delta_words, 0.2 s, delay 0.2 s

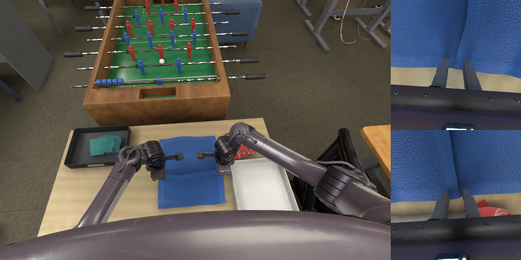R 104 786 285, -1 100 0, -8 0 100, 24. L -143 785 266, 0 100 0, 8 0 -100, 24. Base. Camera 815, 0 85 53, 100 0 0

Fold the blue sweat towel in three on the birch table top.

R up 34 away 6 L up 35 away 7 B500500500
